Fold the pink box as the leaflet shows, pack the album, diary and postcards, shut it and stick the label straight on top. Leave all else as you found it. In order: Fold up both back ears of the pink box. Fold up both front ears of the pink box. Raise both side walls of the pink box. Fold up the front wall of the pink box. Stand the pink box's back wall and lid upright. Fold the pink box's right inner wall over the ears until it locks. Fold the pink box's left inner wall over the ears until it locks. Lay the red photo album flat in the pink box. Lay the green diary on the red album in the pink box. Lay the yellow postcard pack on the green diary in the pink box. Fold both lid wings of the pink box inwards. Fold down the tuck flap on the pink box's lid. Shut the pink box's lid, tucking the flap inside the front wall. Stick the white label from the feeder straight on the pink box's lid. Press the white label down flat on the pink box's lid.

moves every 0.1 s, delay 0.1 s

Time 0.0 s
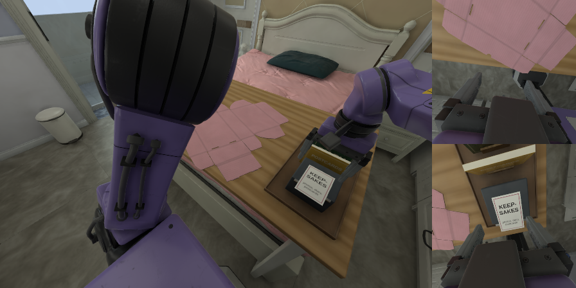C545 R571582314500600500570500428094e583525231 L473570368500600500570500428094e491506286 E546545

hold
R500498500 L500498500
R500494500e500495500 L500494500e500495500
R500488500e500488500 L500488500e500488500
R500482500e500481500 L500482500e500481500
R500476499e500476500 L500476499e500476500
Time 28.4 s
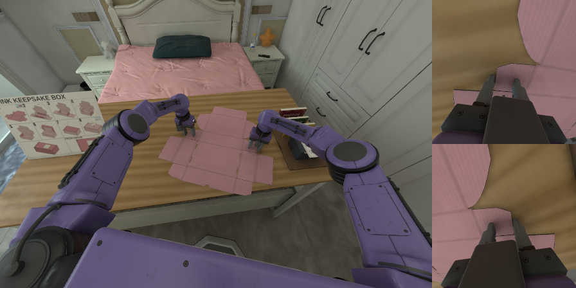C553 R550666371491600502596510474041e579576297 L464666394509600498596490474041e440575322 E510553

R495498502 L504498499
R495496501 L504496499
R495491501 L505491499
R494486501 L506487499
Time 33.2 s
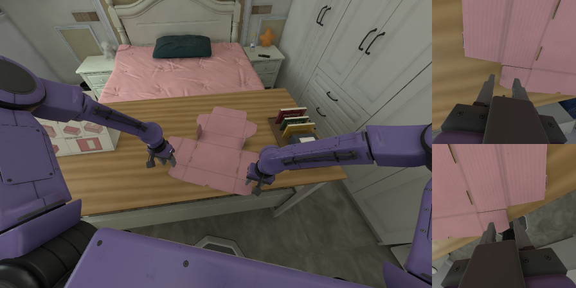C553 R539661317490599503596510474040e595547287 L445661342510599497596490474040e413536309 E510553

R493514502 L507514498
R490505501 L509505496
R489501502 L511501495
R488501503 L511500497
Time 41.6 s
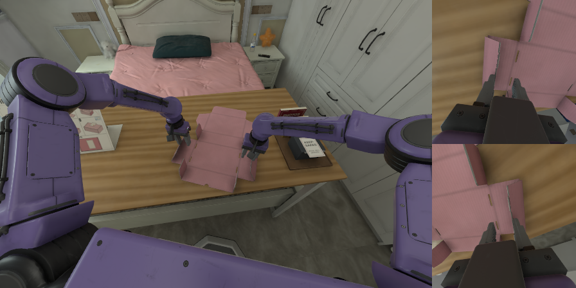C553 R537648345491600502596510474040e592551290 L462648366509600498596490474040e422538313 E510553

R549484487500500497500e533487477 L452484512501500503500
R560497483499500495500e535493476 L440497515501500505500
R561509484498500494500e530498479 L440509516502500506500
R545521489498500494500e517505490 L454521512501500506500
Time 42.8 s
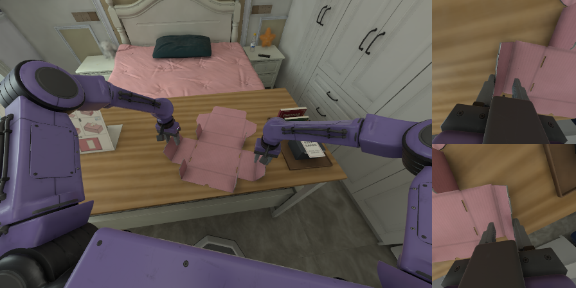C553 R551652342501600500597499474039e595550288 L448652370500600500596501473040e422540314 E510553

hold
R499500500
hold
hold
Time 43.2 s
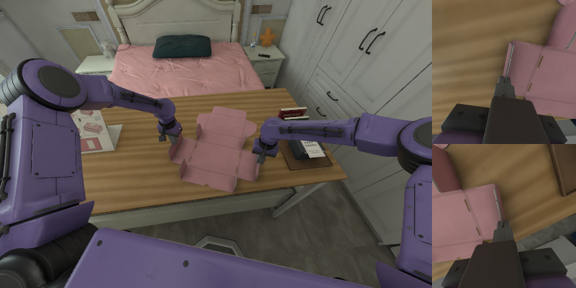C553 R550652342501600500597499474002e594550288 L449652369500600501597501474002e422540314 E510553

R498494501e503499498 L502494499
R496482501e503493496 L504483499
R492471502e501488495 L509472497
R486465503 L514465496
R481465505 L519465494
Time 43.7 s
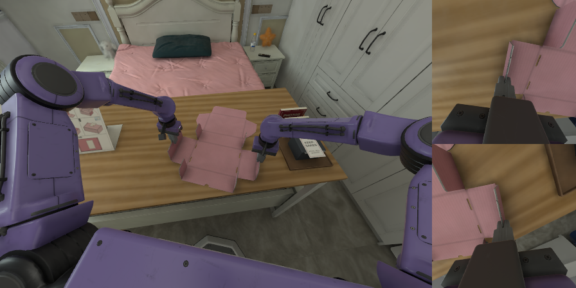C553 R549645342502600500597498474002e594547287 L450645369498600501597502474002e423535311 E510553

R476467506 L524468493
R471472508 L528473492e504486493
R467477509 L532477492
R464483510e481498507 L535483491
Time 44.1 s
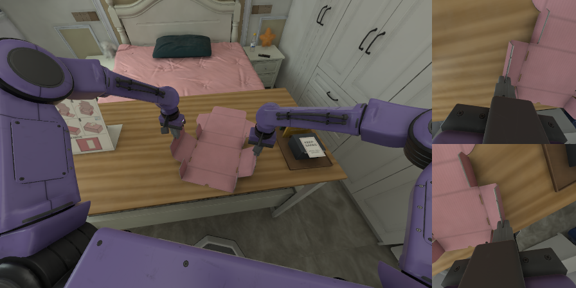C553 R542636344503600499597497475002e589542288 L457636367498600501597503474002e426529309 E510553

R462489511 L538489490
R468495509 L533495492
R478499507 L522499494
hold
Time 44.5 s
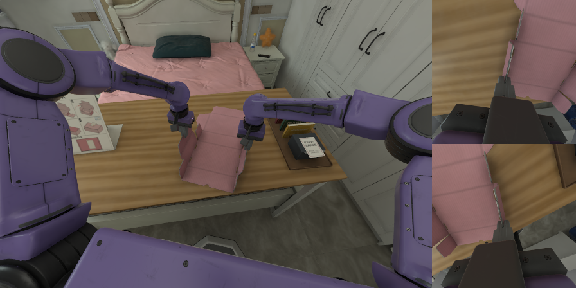C553 R531631347502600499597498475002e582542291 L468631365498600501597502474002e431526308 E510553

hold
hold
L501503500
R500503501501501501518 L501503500499500499518
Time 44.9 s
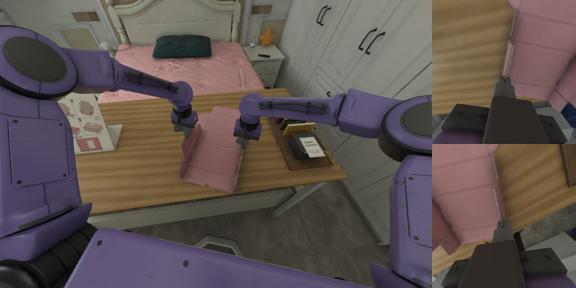C553 R530631347501600499597499475002e581542291 L469631364499600501597501474002e431526308 E510553

R502502501 L499502500
R505500500501500501525 L496499502500500499517
R511493497 L489493503
R516487495 L484487504
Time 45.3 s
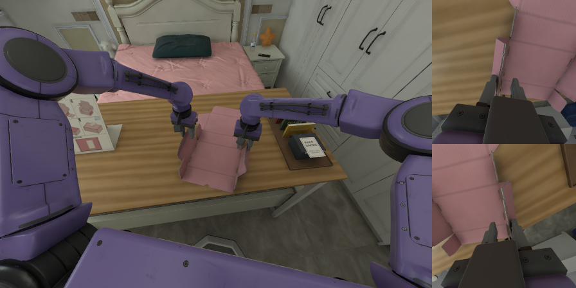C553 R530631347500600500597500474036e583542290 L468631364500600500597500474036e430526307 E510553

R516481495 L484481503
R510479494 L490479503500502500476
R498487481504501498500e509483488 L502488504500508500500
R487499466509501497500 L514500505500516500500
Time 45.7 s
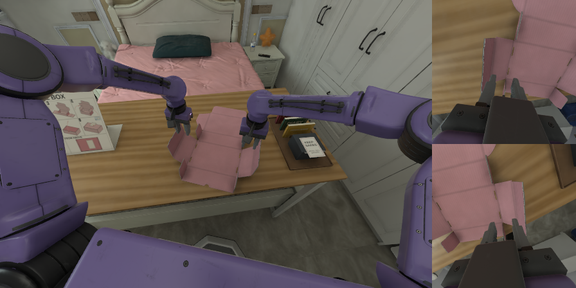C553 R535625346500600501597500475036e587537287 L464625365500600501596500473012e426524305 E510553

R480509453513500496500 L522510506500521500500
R477515448515500496500e487470485 L526514506500524500500
R477521449515500496500e476473490 L527515506500524500500
R477529453515500497500e464478496 L526516506500525500500
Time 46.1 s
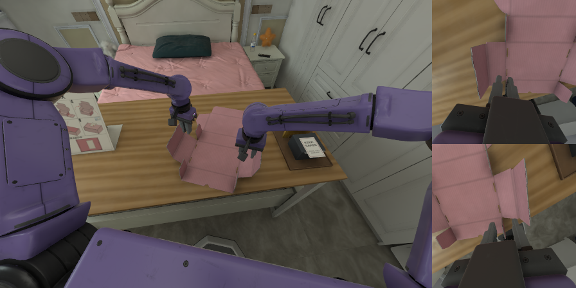C553 R528628331505599515596500474036e584528282 L471628367500600500588500452012e430529310 E510553

R478537458514499497500e451484502 L523518505499524500500
R481543464513499497500e444494507 L519522503497524499500
R488545480 L514526501495524499500
R495545496 L509529499493523499500
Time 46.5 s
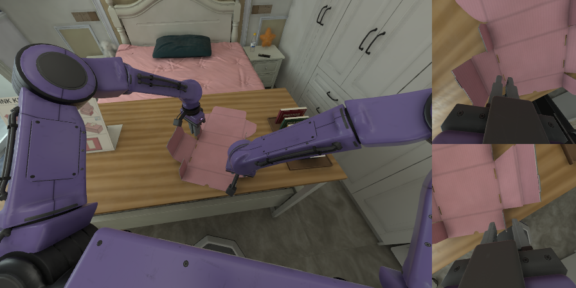C553 R521642317509594532597500474036e567525284 L479635369500600497568498427012e433537315 E510553

R500537507 L507531497492523499500
R503527508 L507532497491523499500
R503515505 L506532496491523499500
R501506502501500500500 L505531496491522499500
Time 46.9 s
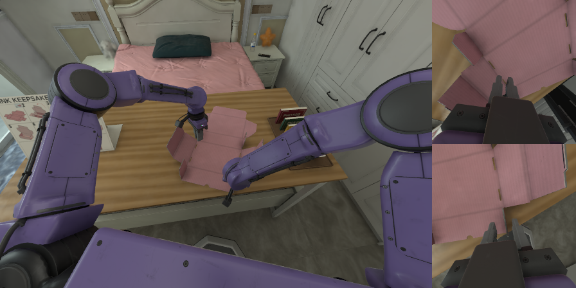C553 R521652319509594533597500474036e562531288 L481644368499599488550490414012e436547319 E510553

L504530495492522499500
L504530496492522499500
L505531497492523499500
L505531497492522499500
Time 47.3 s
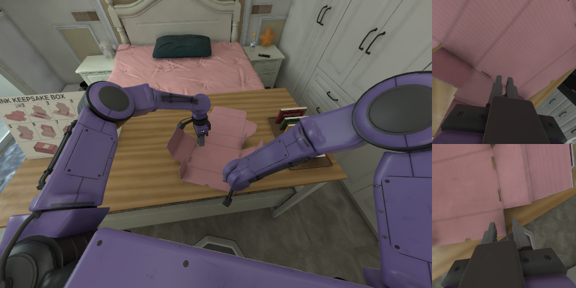C553 R522653319509594533597500474036e562531289 L482656367495597478523480405012e441559322 E510553

L504527497494515499500
L502522498497508499500e507524502
L500514499
L499507500
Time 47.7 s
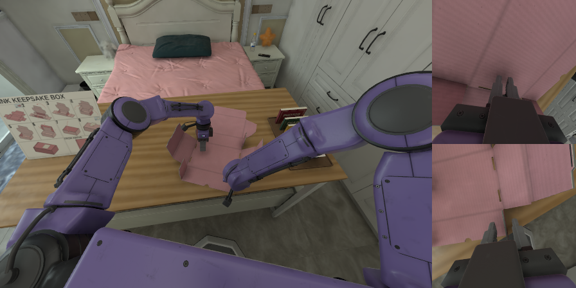C553 R521653319509594533597500474036e562532289 L483664366493596473509474404012e444568322 E510553

hold
hold
hold
R500500500500500500464 L499505498
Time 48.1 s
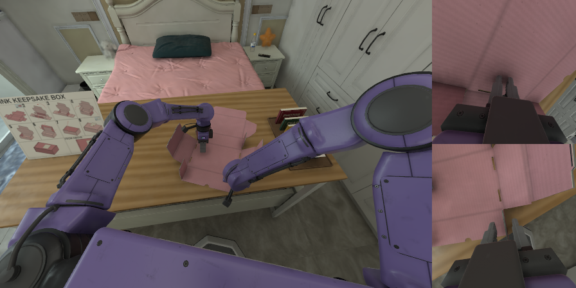C553 R521653319509594533597500474036e562532289 L483664366493596474509474404012e444568322 E510553

R500500500499500500500 L498509497
R501498503494500501500 L498509496
R502497506488500503500e525508503
R502495510483500505500e537516505
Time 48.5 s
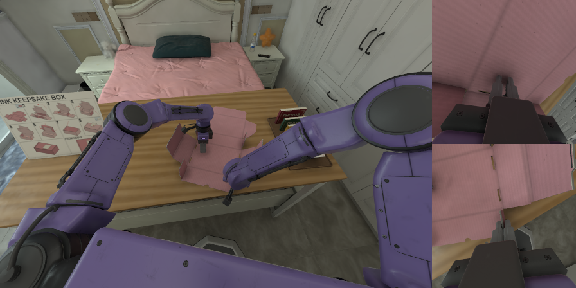C553 R522653320508596528597499474006e565533290 L483665366494597475509476403012e444568323 E510553

R503495512479500506500 L498508497
R503495514477500506500
R503496514477500506500
R503497515477500506500
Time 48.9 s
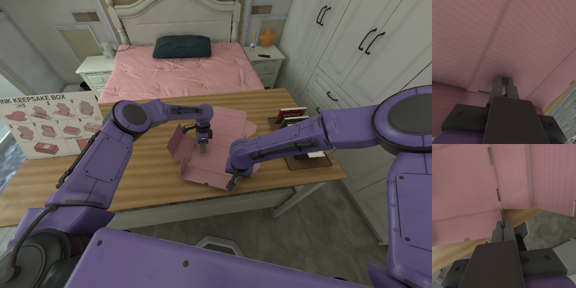C553 R522651324502600504597499474006e577541292 L483665366494597475509476403012e443568323 E510553

R503498515476500506500
R504498516476501507500
R503499516476501507500e503539510
R503501516477501507500
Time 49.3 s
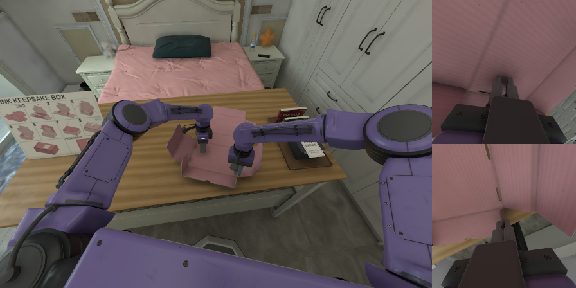C553 R524650328493596474597500474006e581552295 L483665366494597475509476403012e443568323 E510553

R503502514478500506528
R502502511484500504500
hold
hold
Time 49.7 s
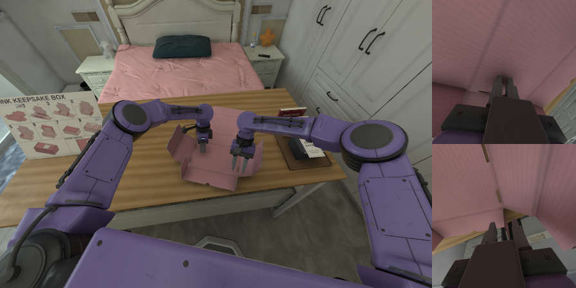C553 R525650331489590458596500474034e578562297 L483665366494597475509476403011e443568323 E510553

R499497500501499500500
R496484494506495500500
R492470489512491501500
R488467487514485502500e514467490
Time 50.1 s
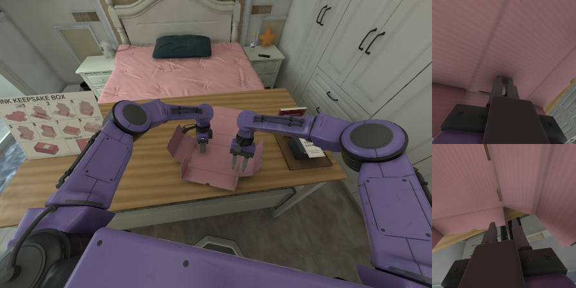C553 R524646330490592462598501478034e579557296 L483665366494597475509476403011e443568323 E510553

R485476488513482502500
R483488491510479502500
R482496494508478503500
R481499495507478503500
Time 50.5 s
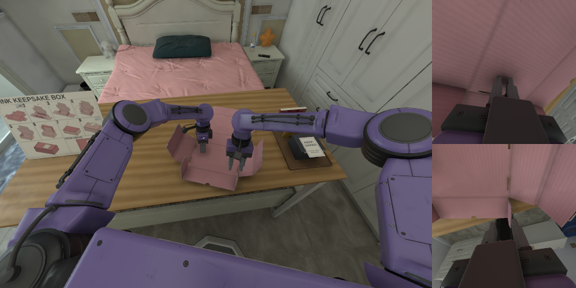C553 R518640326495597474600506504034e581551294 L483665366494597475509476403012e443568323 E510553

R481500494507478503500
R482500494508478503500
R482500494508477503500e496503502
R481500495508477503500e496503502
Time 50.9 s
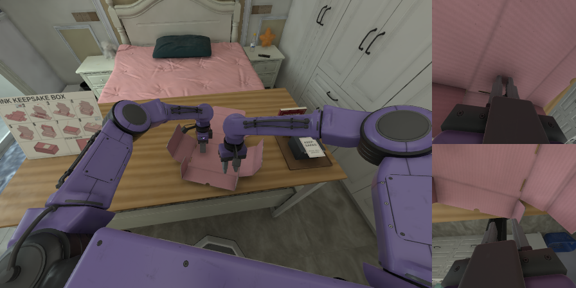C553 R512640324498598482595508530034e579550295 L483665366494597475509476403012e443568323 E510553

R481501495507478503500
R480502496507478503500
R481503496507478502521
R480505498507477501500
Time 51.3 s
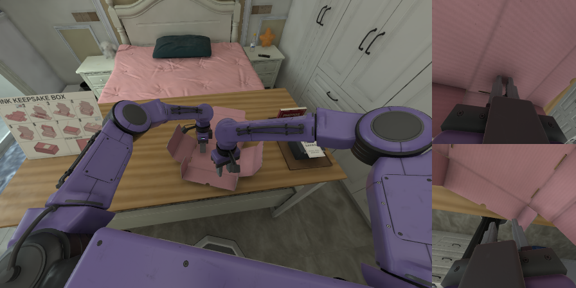C553 R506640322498599489586507551046e576551296 L483665366494597475509476403012e443568323 E510553

R480508499506477500500e485509505
R480510500506477499500
R480512501506477499500
R479511501506477499500
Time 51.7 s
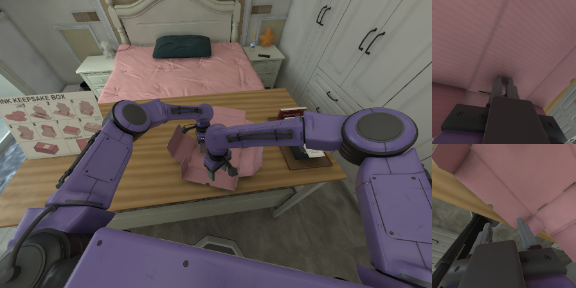C553 R499644322501600496567502574055e571554297 L483665366494597475509476403012e443568323 E510553

R479512501506477499500
R479512501506477498500e481512504
R479512501506477498500
R479512501506477498500
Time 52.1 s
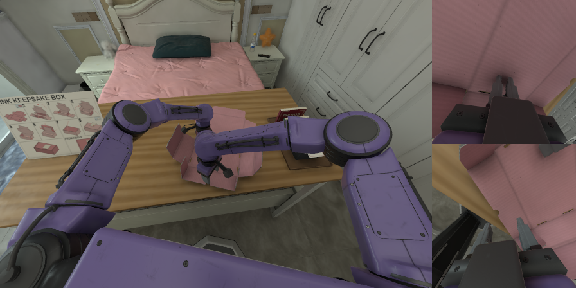C553 R493647322503600503548496588055e565557299 L483665366494597475509476403012e443568323 E510553

R479515501506478499500
R479528502505483499500e480521502
R481541504504488499500e478531502
R486537503e482527501
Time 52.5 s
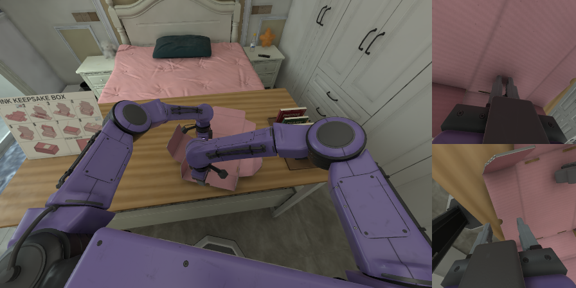C553 R487655322503600509528490595055e558563300 L483665366494597475509476403012e443568323 E510553

R492522502501497500500
hold
hold
hold
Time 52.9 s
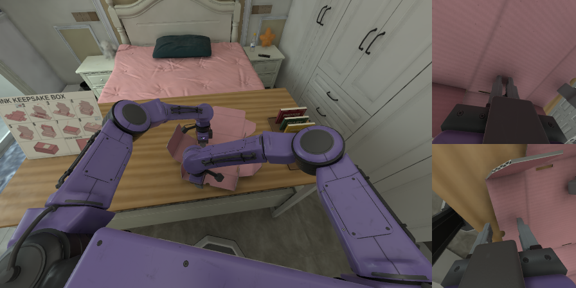C553 R485660323503599510526489596055e555567300 L483665366494597475509476403012e443568323 E510553

hold
hold
R499501502
hold
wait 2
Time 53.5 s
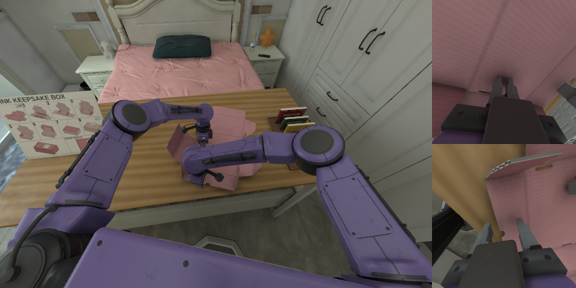C553 R485660323503599510526489596055e555567299 L483665366494597475509476403012e443568323 E510553

hold
R502508504500499500500
R504515507500498500500
R506515511
R505509512
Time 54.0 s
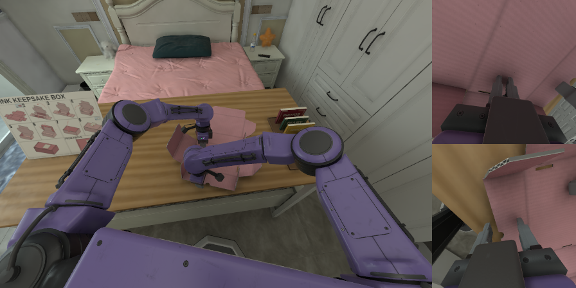C553 R485663324503599510525489596055e555570300 L483665366494597475509476403012e443568323 E510553

R504500512500499500500
R502495509
R501489508
R502486509501500500497
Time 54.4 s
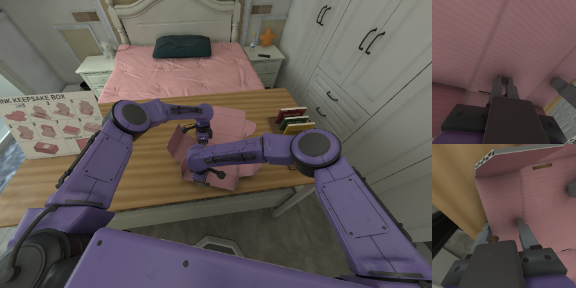C553 R486663327503599510523490597056e556569300 L483665366494597475509476403012e443568323 E510553

R502483511e507492500
R503481513501500501488
R503481514500500505500
R504482516500500509488
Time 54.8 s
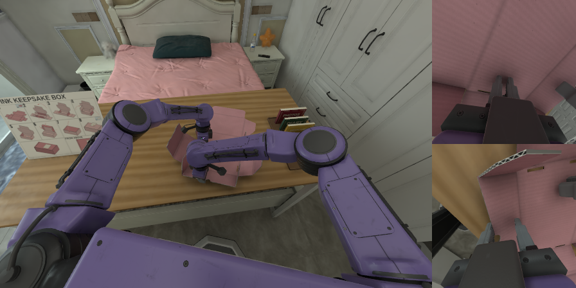C553 R487658329502600509523490597045e559567300 L483665367494597476509476403012e443568323 E510553

R504485515500500512500
R504488516500500513489
R504491516500500513500
R505494518499499513491
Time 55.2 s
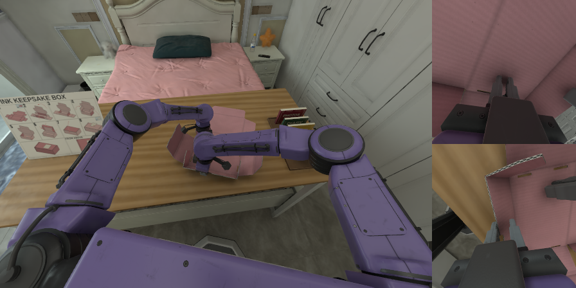C553 R488653333487599508524495597025e567567300 L483665366494597475509476403012e443568323 E510553

R505497518499500513500e525515497
R505500517499500512496e522518497
R504502515500500509500
R503503512500500507500
